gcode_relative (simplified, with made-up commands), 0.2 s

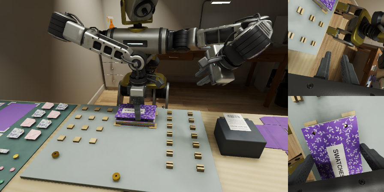R 340 61 58, 0 0 -100, 100 4 0, 99. L 336 283 207, -58 -39 -72, -71 -19 68, 22. Base. Camera 896 184 445, -85 -16 -49, -17 98 -2

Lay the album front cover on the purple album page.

T1 G91 G1 X0.0 Y0.4 Z-5.2 A-0.7 B0.1 C0.0 S86.0
